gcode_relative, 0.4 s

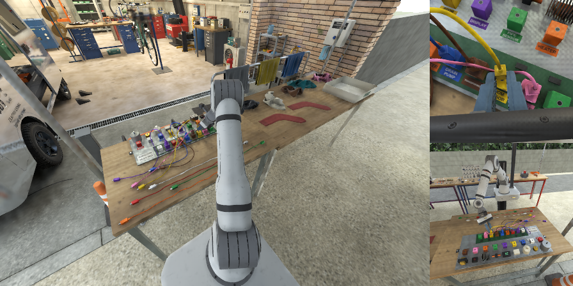R 716 -246 72, 54 28 -79, 46 -89 1, 13. Base. Camera -8 105 708, 60 -39 -70, -54 -84 0

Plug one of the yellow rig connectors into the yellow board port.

G91 G1 X-1.8 Y-0.2 Z-6.9 A0.0 B0.0 C0.0 S0.4
